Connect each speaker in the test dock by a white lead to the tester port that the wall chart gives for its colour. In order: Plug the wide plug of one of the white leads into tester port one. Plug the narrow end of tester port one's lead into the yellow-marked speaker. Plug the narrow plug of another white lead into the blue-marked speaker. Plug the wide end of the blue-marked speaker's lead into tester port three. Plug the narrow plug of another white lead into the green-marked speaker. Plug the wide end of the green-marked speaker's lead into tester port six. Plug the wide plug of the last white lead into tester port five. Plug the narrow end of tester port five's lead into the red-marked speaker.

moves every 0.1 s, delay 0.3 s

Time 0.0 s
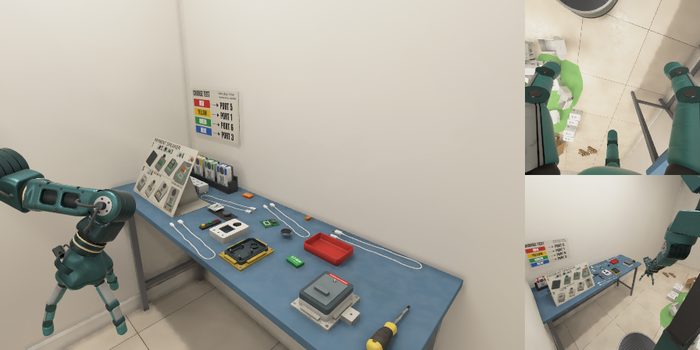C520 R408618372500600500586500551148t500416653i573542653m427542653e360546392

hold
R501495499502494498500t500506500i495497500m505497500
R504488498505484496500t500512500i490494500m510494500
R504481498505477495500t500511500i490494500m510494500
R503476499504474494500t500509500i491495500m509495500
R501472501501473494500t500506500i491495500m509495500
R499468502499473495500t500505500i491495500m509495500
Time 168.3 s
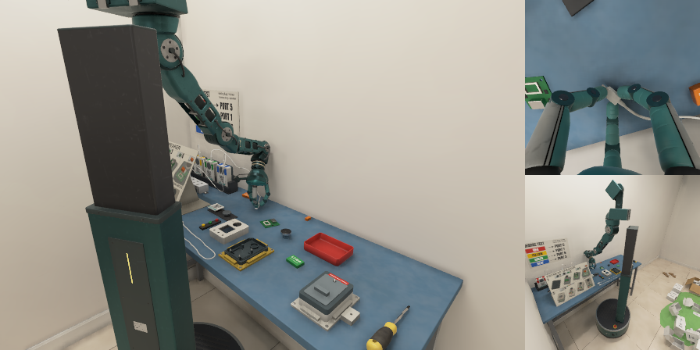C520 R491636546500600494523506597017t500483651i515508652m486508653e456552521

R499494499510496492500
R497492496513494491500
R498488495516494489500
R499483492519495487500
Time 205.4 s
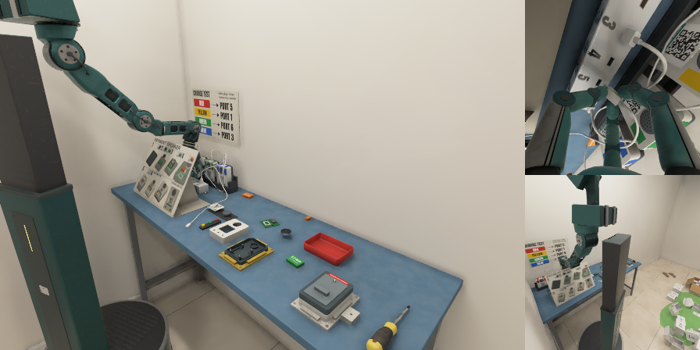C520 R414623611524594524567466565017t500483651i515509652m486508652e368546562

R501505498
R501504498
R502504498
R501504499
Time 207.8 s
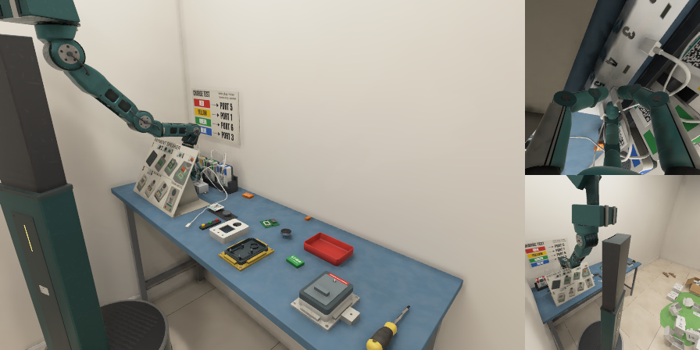C520 R410626607520596519569472567016t500484651i515509652m486508652e368547562

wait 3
Rt500503498i492495496m509495496
Rt500513493i480488488m521488487
Rt500523486i468481475m532481474
Rt500524484i462478467m537479466
Rt500515490i462478467m537479467
R500500500t500510494i465480471m535480471
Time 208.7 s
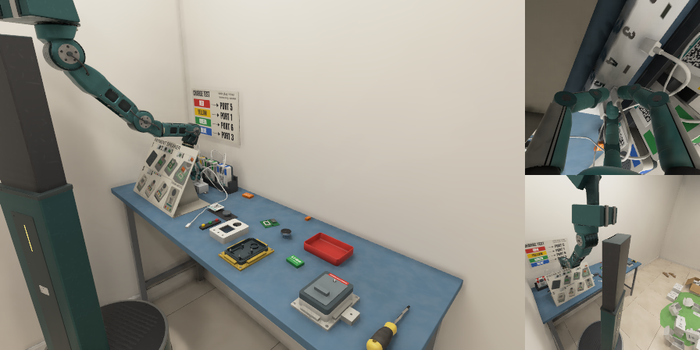C520 R410626607520596519569472567012t500489649i514508652m487507652e368547562

Rt500512492i462478467m537478467
hold
Rt500512491m538478466
Ri462478466
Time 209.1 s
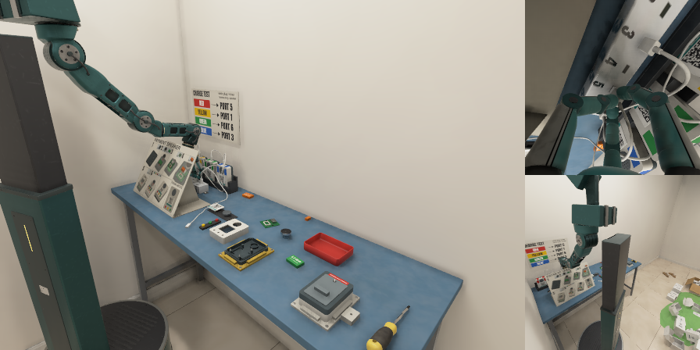C520 R411626607520596519569472567003t500500643i514508652m488507651e368546562

hold
hold
R499502499
R499504499
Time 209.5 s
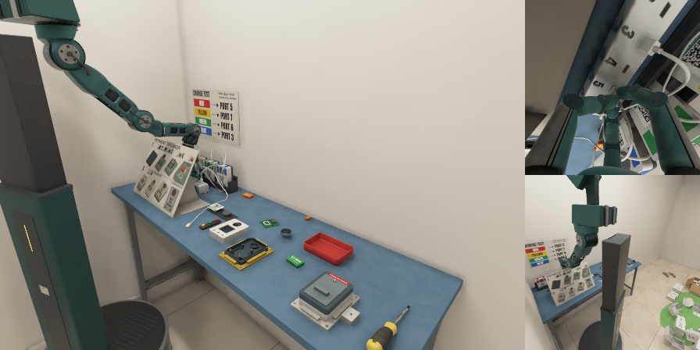C520 R411626607520596519569472567003t500500644i514508652m488507652e368546562

R499506499
R498507499
R498510498
R498511499
R498511498
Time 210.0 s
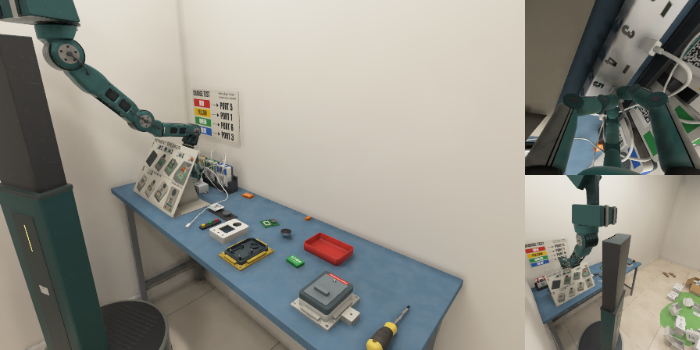C520 R411626608520596520569472567003t500501643i514508652m488507652e368546562

hold
hold
hold
R498504498
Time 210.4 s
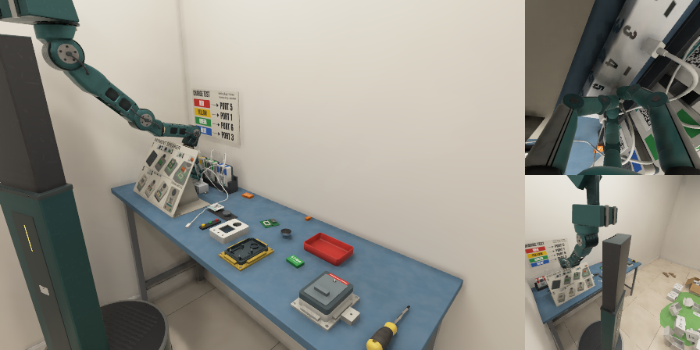C520 R411628608521596520569471567004t500501643i514508652m488507652e369545563

R498500498
R499499499
R499498499
hold
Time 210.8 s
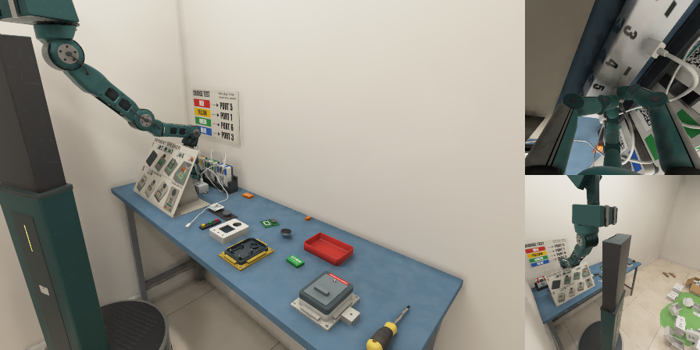C520 R411628608521596520568471567004t500501643i514508652m488507652e369545563

Rt500509494i464479471m535480470
Rt500512491i462478466m538478465
hold
Rt500512491i462478466m538478466
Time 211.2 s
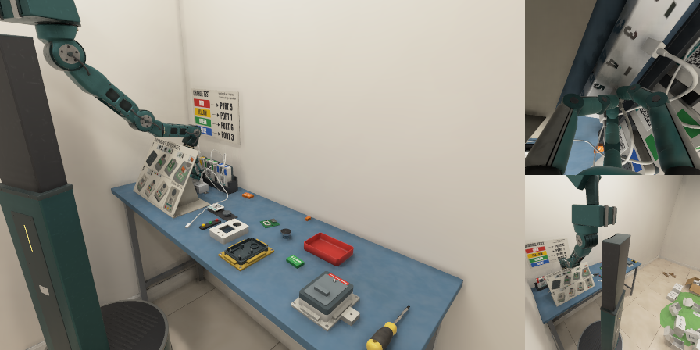C520 R411628607520596519569472567003t500501643i514508652m488507652e368546562

Rt500505497i470482477m529483477
Rt500490505i488493493m511494493
Rt500480508i503501500m496502500
Rt500478508i505503500m494504500
Rt500486505m494504500
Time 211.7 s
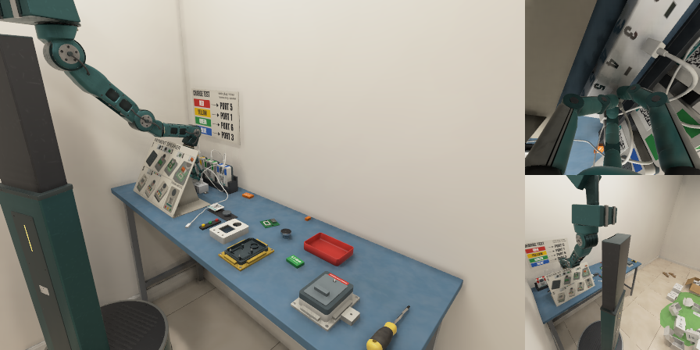C520 R411628607520596519569472567003t500500644i514508652m488507652e368546562

Rt500495502i504502501m494503501
Ri501501500m495503501
R501500500t500501500
Ri499499500
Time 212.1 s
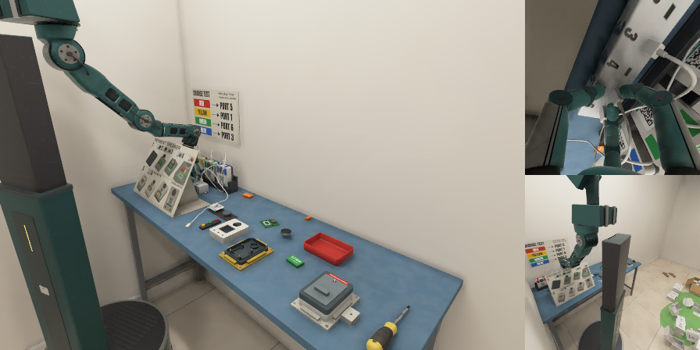C520 R410627607520596519569473567025t500478653i518510652m483510652e368546562

Rm497502501
hold
Rm497502502
R501498500
R502489501
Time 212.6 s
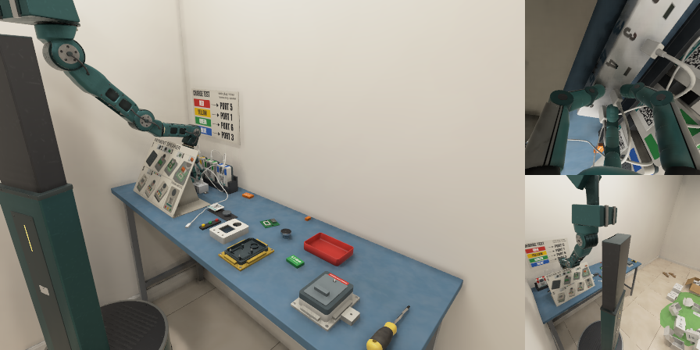C520 R410627607520596519569472567026t500479653i518511653m481511652e368546563

R503478502501500499500m499501501
R506469506505500495500
R510464511509500492500m502499499
R515459516511498490500
R520455519512496488500t500498500i502501500m500500499
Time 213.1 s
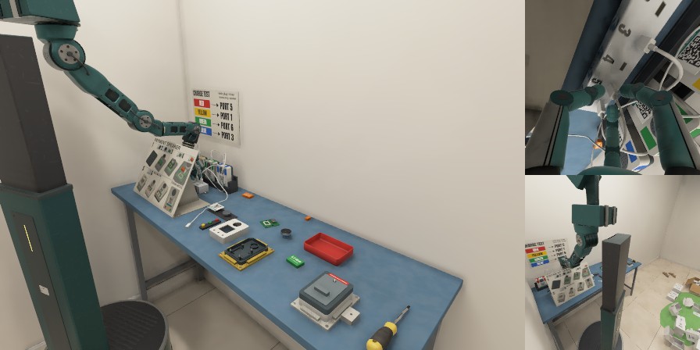C520 R411623608520596520569472567027t500479653i518510653m479512654e368547562

R526454516511495487500
R530454510509494488500
R534455501507493488500
R537458491505493487500
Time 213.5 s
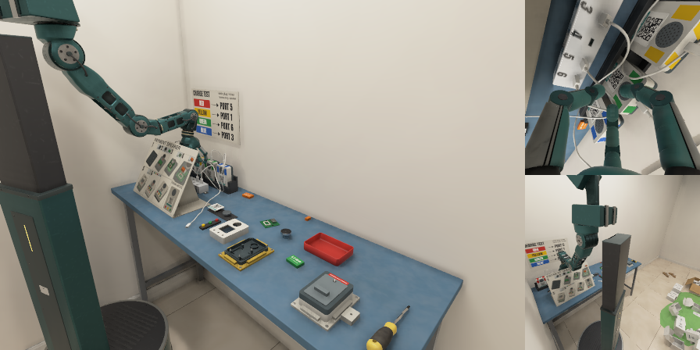C520 R418605614533588534562453563026t500479653i518511653m481511653e365551558

R538462482503494486500
R537467474500494487500t500504500i497498500m503498500
R535472466498494488500t500504498i496497498m505497498
R534476460496495489500t500514494i483490491m518490491
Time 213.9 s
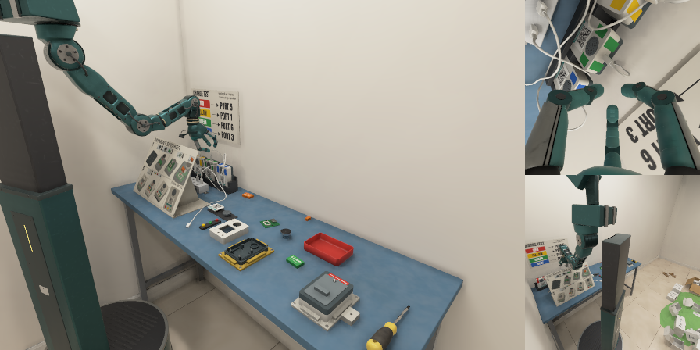C520 R432586616544577547545436562030t500477653i520511653m480512653e368550557

R530481454495496489500t500502500i498499500m503498500
R526484450493496490500t500508497i491495495m509495495
R520488447492496492500t500495503i506504504m494504504
R516490445491497493500m495503503
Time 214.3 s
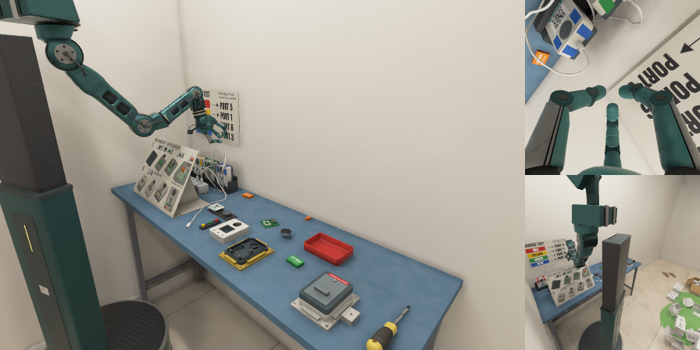C520 R448573602552569550527431567016t500483651i514508650m486508650e373549551

R511494443490497494500
R506497443489497495500
R501499443489498497500
R496501443489499498500
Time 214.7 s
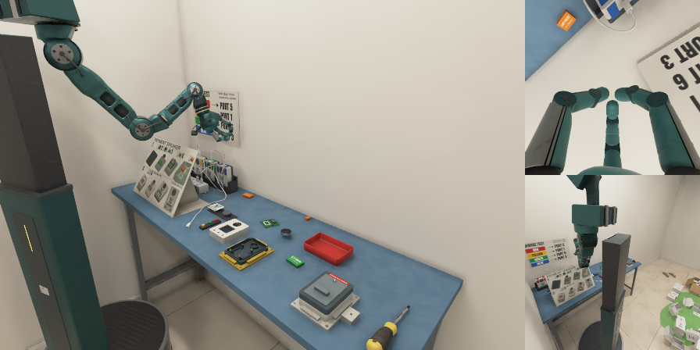C520 R457567579558567546515436576014t500484651i513507651m487507651e376551542

R491503443489499499500
R487505443489499500500
R482508445488499502500
R478510448488499503500
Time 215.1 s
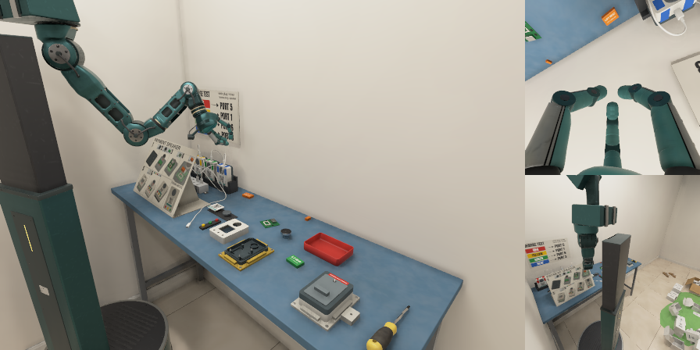C520 R458566554560571537508448585019t500482652i515509652m485509652e374555533

R474513451489500505500
R471516453490500506500
R469521457491501508500
R468527462491501510500
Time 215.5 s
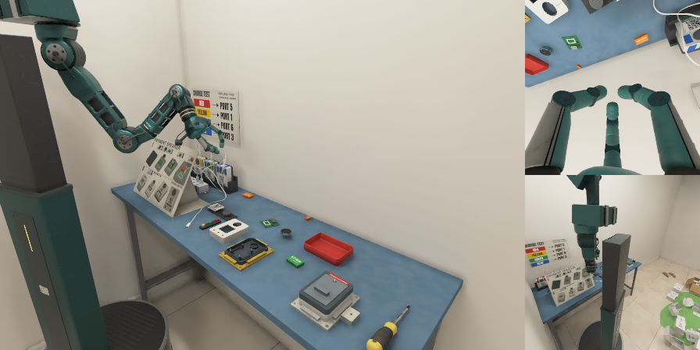C520 R451570530558578526507463593019t500482652i515509652m485509652e368559525

R472535469492501513500
R476543476494501515500
R484551485496502516500
R491555493497503516500
